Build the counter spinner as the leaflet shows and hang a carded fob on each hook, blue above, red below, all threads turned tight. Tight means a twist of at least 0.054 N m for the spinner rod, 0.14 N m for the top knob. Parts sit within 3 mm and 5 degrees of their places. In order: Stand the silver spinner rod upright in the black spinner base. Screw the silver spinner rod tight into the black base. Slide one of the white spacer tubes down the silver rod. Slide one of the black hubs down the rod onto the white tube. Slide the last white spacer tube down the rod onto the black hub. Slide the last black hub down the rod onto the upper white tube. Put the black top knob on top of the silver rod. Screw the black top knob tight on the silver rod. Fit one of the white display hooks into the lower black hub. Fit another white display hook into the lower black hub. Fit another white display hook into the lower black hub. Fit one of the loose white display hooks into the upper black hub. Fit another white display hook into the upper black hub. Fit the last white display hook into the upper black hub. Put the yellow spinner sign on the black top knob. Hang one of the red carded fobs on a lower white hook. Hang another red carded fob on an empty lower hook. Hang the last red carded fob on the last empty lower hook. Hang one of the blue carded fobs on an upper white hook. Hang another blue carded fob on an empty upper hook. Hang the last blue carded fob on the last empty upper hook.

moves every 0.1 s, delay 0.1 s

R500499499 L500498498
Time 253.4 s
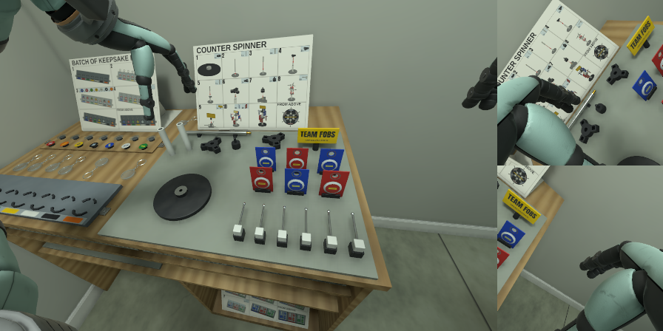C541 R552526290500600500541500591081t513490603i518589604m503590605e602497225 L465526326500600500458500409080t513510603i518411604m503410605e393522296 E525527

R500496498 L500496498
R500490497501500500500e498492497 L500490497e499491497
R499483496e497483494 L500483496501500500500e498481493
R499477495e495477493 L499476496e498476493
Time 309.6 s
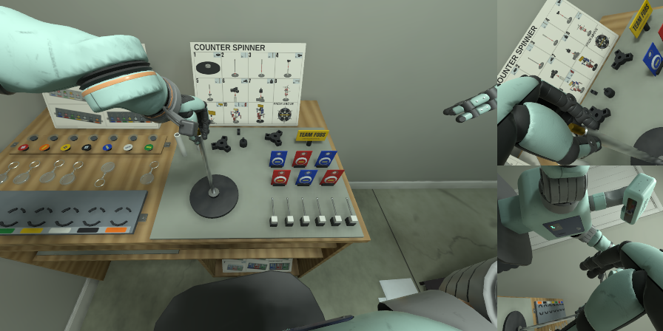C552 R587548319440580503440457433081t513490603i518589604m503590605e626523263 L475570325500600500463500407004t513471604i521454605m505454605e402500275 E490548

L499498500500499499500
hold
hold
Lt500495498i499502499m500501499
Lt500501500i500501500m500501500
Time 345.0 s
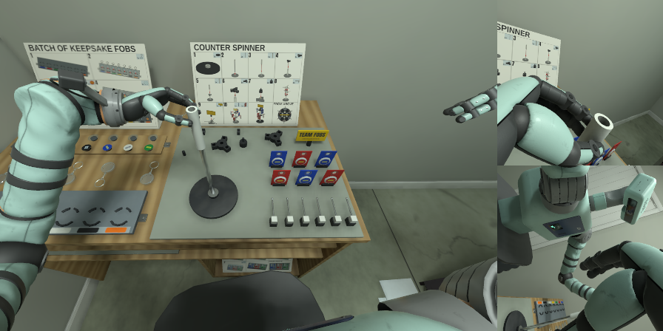C552 R587549319440580503440457433081t513490603i518589604m503590605e626523263 L473562325589531468467497406014t513476605i520450606m505449606e397596266 E490548

L499540499e513525481
L500540498
L500540498
L500540498
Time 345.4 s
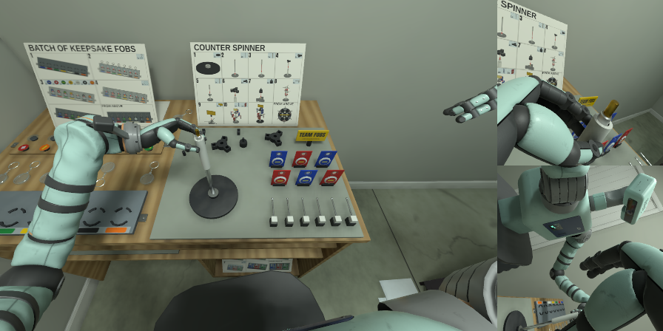C552 R587549319440580503440457433081t513490603i518589604m503590605e626523263 L473580325589531468467497406014t513476605i520449606m505449606e402606257 E490548

L500540498
L500539498e515516485
L500537498
L500534498
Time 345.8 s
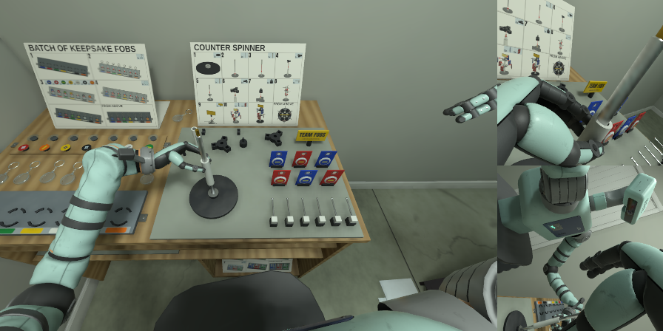C552 R587549319440580503440457433081t513490603i518589604m503590605e626523263 L473598325589531468467497406014t513476605i520449606m505449606e408612250 E490548

L500525498
L500515498
L500506498
hold
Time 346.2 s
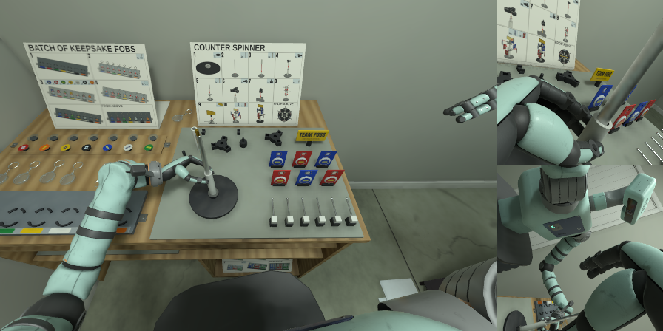C552 R587549319440580503440457433081t513490603i518589604m503590605e626523263 L473608325589531468467497406014t513475605i520449606m505449606e410614248 E490548

L500499498
hold
Lt501492498i499506498m500503498
Lt500497499i500502499m500501499
Lt500501500i500499500m500499500
Lt500501500i500499500
Lt500502500i499498500m500498500
Lt500503500i499498500m500498500
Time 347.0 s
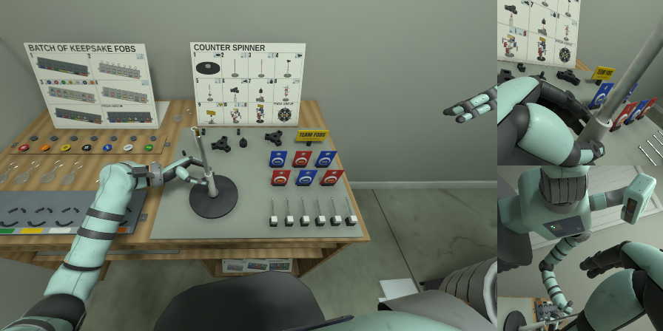C552 R587549319440580503440457433081t513490603i518589604m503590605e626523263 L473608325589531468467497406017t513477605i521447606m505447606e410614248 E490548

Lt500506500i499493500m500493500
L499498499t500506500i500492500m500492500
Lt500503500m500494500
Li500498500m500498500
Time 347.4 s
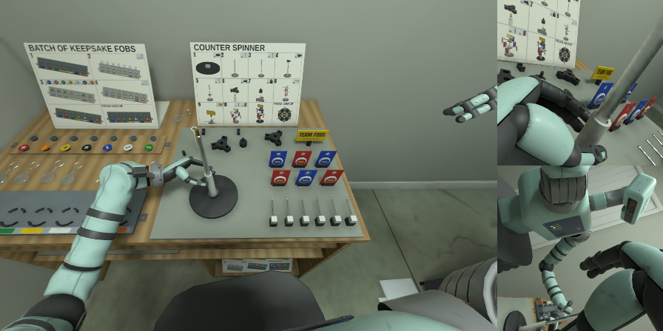C552 R587549319440580503440457433081t513490603i518589604m503590605e626523264 L473608325589531468467497406030t513482605i520440606m505440606e410614248 E490548

hold
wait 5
L498498500
L489495503
L481492507501501501500
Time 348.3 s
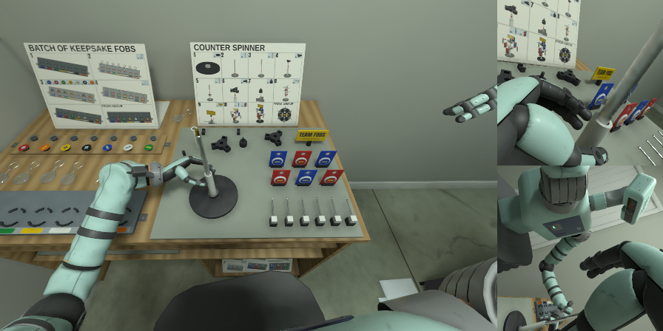C552 R587549319440580503440457433081t513490603i518589604m503590605e626523264 L471607326589531468467497406031t513483605i520439606m505439606e409613249 E490548

L485494515504503508500
L495497524507506516500
L504501529509508523500e502477542
L511503530512509526500
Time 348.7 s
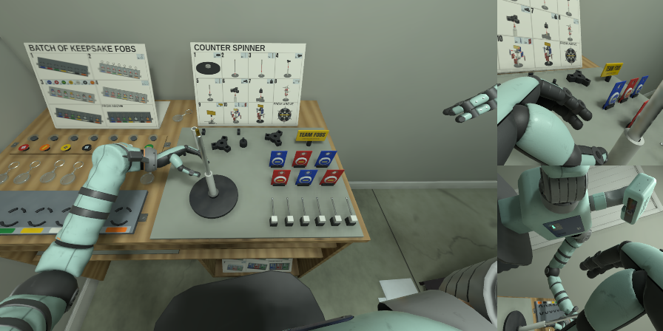C552 R587548319440580503440457433081t513490603i518589604m503590605e626523264 L468608336577553464459498409031t513483605i520439606m505439606e407605262 E490548

L515504530514509527500
L515504530515508527500
L514504529516509526500
L514505529517509526500
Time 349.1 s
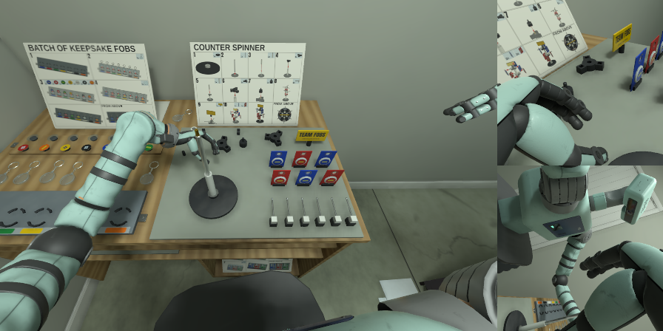C552 R587549319440580503440457433081t513490603i518589604m503590605e626523263 L473611350545584471447498415031t513483605i520439606m505439606e413595278 E490548

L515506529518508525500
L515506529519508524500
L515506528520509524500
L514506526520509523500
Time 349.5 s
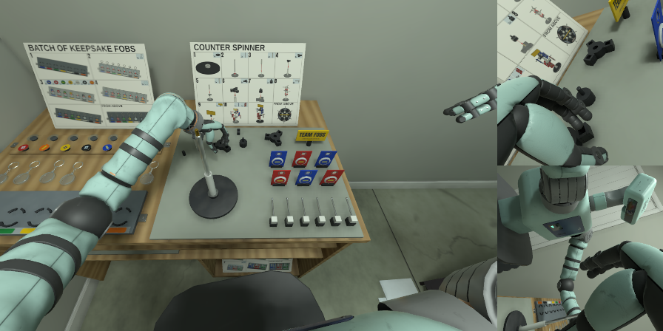C552 R587549319440580503440457433081t513490603i518589604m503590605e626523263 L479615364508599492437499423031t513483605i520439606m505439606e424587288 E490548

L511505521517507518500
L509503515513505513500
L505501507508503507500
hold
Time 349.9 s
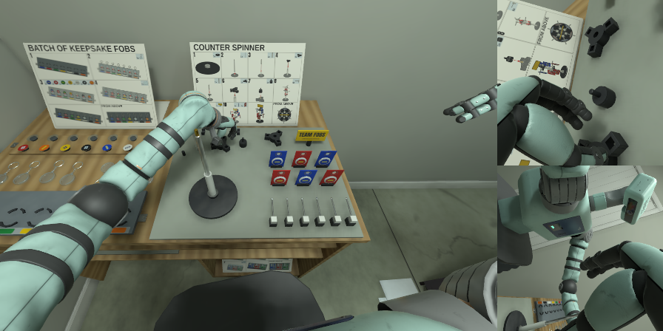C552 R587549318440580503440457433081t513490603i518589604m503590605e625522263 L482617372487599511431499428031t513483605i520439606m505439606e430584291 E490548

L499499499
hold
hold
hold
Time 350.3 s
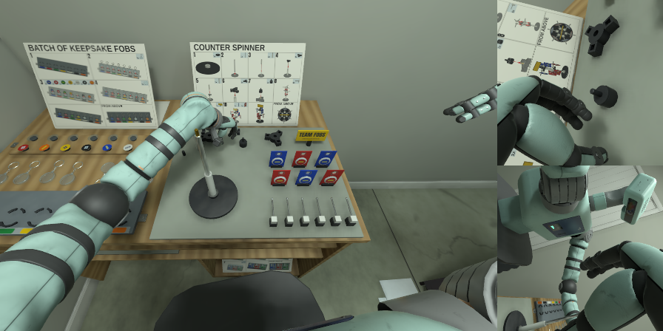C552 R587548318440580503440457433081t513490603i518589604m503590605e626522263 L482617372487599512431500428031t513483605i520439606m505439606e430584291 E490548

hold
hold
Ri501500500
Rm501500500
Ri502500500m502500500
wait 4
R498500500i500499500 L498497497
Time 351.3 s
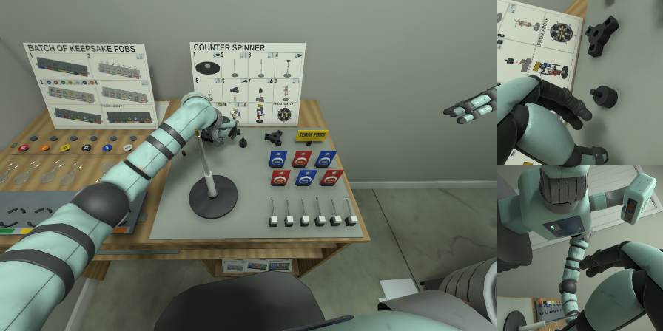C552 R587549318440580503440457433081t513490603i520589604m505590605e625523263 L482617372487599512431500428031t513483605i520439606m505439606e430584291 E490548

R492506505500501498500t500506501i500491501m500494500 L490493492499499498500
R485513512501503496500t500511501i500486501m500488500 L479487485496498496500
R477522520501504494500t500512501i500486501m500488500 L467481477494497493500
R472529526501506493500t500512500i500488500m500488500 L458476471493496492500
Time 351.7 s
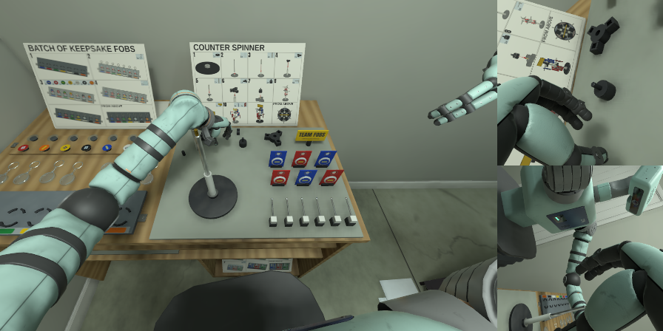C552 R581555324444583505435461435066t513499605i520576606m505580605e624523268 L474613366493599507433500426030t513482605i520439606m505439606e420586288 E490548

R469533529502507492500t500511500i500489500m500488500 L454474468492496491500t499500500
R468534530502507492500t500512500i500490500m500488500 L454472467491496490500
R469534530501507492500t500512500i500495500m500488500e489512532 L454472467491496490500
R469534530501507492500t500506500i500495500m500495500e487513532 L454472467491496491500
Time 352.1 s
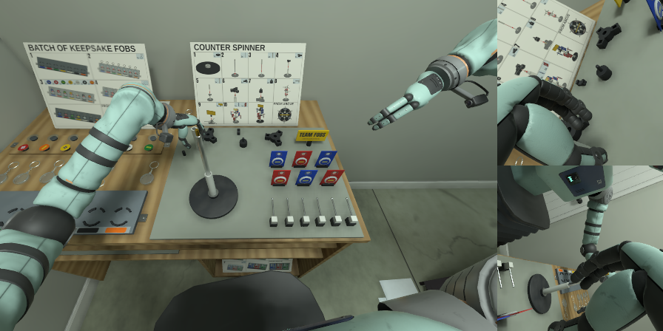C552 R569571338455589510425469441040t513513605i520564606m505565605e621527281 L455601352507600496438501422031t512483605i520439606m505439606e402586278 E490548

R469535530502507491500t500503500m500495500e484513533 L453473467491496491500
R468534531502507491500t500503500e481515534 L453473467492496490500
R467534530501507492500t500509499i500495499m500495499e478515533 L453473466492496490500
R468534530501507492500t500501500i500499500m500499500e475515532 L453473467492496490500
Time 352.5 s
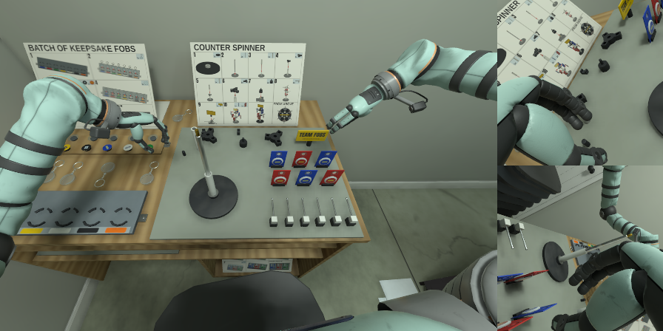C552 R555587352468594514417479448030t513518605i520560605m505560605e613533295 L435590337521597486443501418031t512483605i520439606m505439606e385581266 E490548

R469534531501507491500t499500500 L453473467492496489500
R469534531501506491500t500498500 L454473467493496489500e474483468
R469534530501506492500t500499500 L458476470493496491500e479485471
R470533530501507492500 L463478473494497492500e483484474
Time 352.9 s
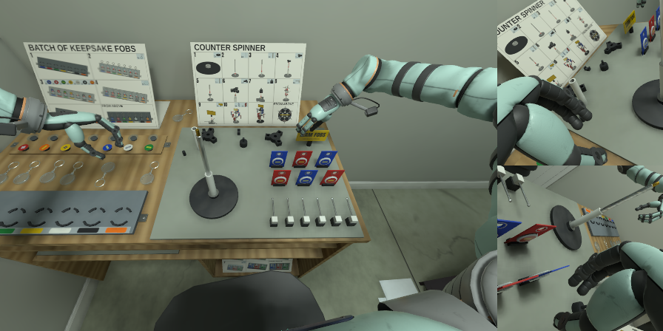C552 R542603366481597516411490456029t513518604i520560606m505560605e599541309 L416579324536591479449501414031t512483605i520439606m505439606e374574251 E490548

R473530528500506493500 L471481478495498493500e488486479
R476526524500505494500 L479486484496498495500
R482521519501505494500 L489492491498499497500
R487515513501504495500
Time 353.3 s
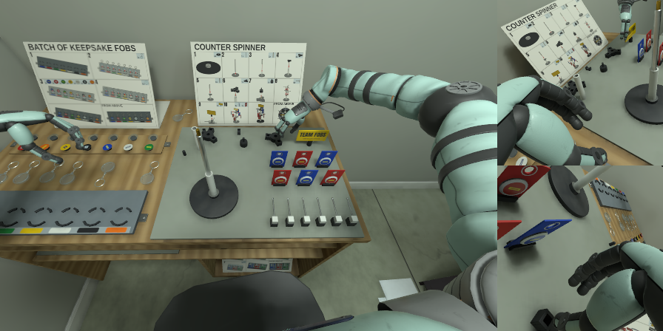C552 R532615377492598515407498463029t513518604i520560606m505560605e582549318 L407574317544587476451500413031t512483605i520439606m505439606e370570243 E490548

R493507507
L501498499
hold
hold
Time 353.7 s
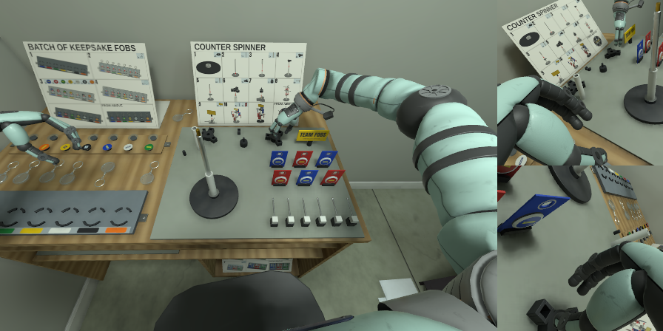C552 R530617379494599516407500464029t513518604i520560606m505560605e579550319 L407574317544586475451500413031t512483605i520439606m505439606e370570243 E490548

R501499499
hold
hold
L502499499
hold
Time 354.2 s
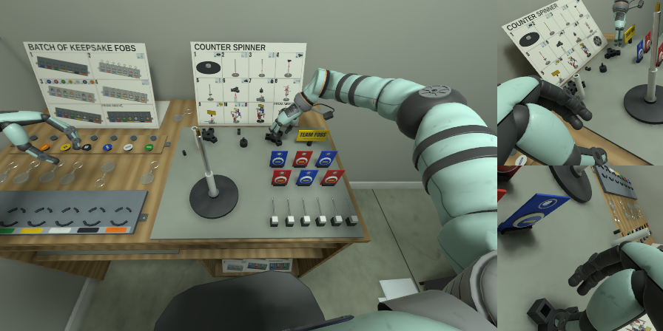C552 R530617379494599516407500464029t513518604i520560606m505560605e579550319 L407574317544586475451500413031t512483605i520439606m505439606e370570243 E490548

hold
L501498499
hold
R501503499
R501510500
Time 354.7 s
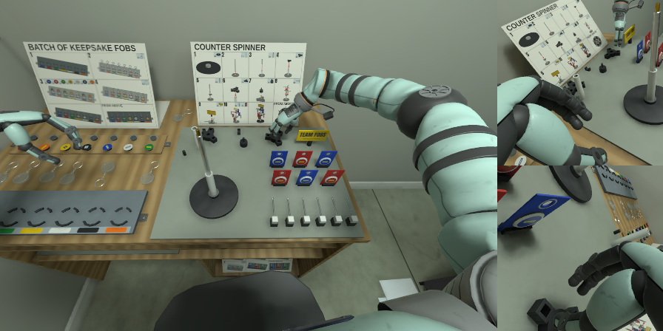C552 R530618379494599516407500464029t513518604i520560606m505560605e578551319 L407574317544586475451500413031t512483605i520439606m505439606e370570243 E490548

R500516500
R501518501
R501517501
R501516500
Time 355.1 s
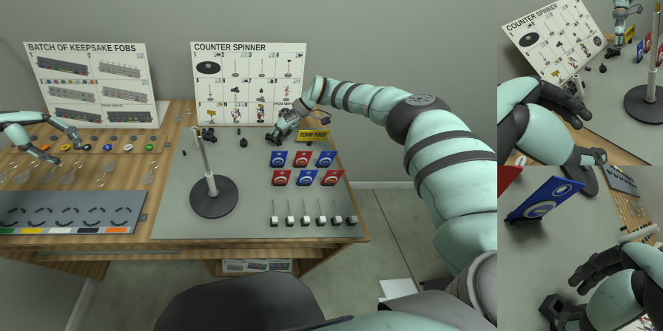C552 R530625380494599516407500464029t513518604i520560606m505560605e574557319 L407574317544586475451500413031t512483605i520439606m505439606e370570243 E490548

R500511499
R500505499
R501500499
hold
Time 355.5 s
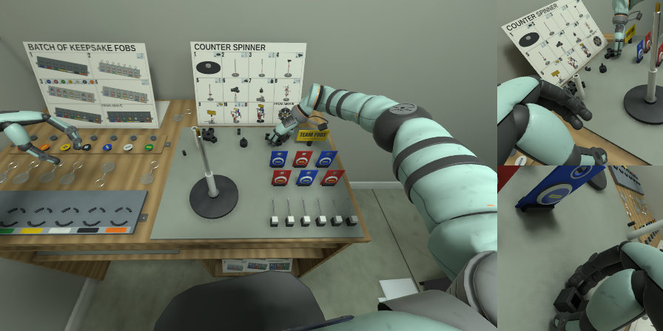C552 R530630381494599516407500464029t513518604i520560606m505560605e572560320 L407574317544586475451500413031t512483605i520439606m505439606e370570243 E490548

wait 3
R501498498
hold
hold
R501498498t500505500i500494500m500495500
hold
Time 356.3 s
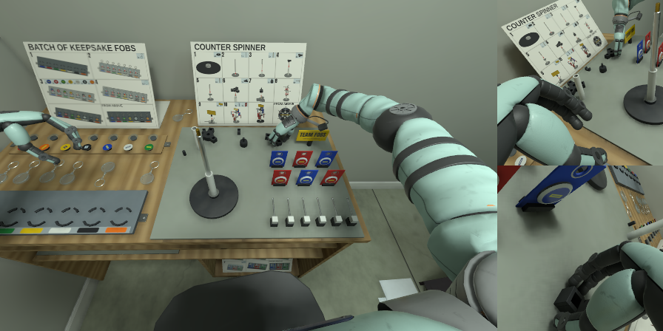C552 R530630380494599516407500464028t513519604i520559606m505559605e572559320 L407574317544586475451500413031t512483605i520439606m505439606e370570243 E490548

Rt500505500i500494500m500495500
Rt500504500i500494500m500495500
Rt500504500i500494500m500495500
Rt500499500i500499500m500495500
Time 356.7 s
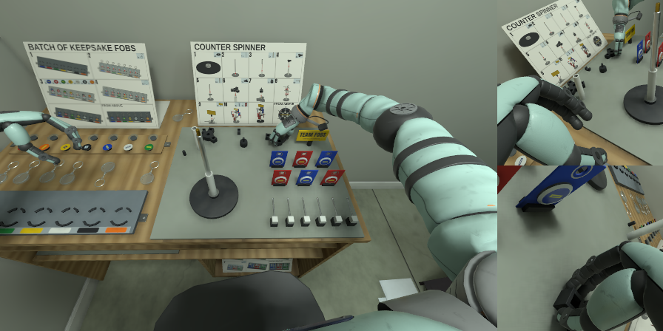C552 R530630380494599516407500464017t513523605i520553606m505554606e573559320 L407574317544586475451500413031t512483605i520439606m505439606e370570243 E490548

Rt500504499i500497499m500498499
Rt501510497i499495498m500497498
Rt502517495i499493497m500495497
Ri499493497
R501493498i499492497m499493497
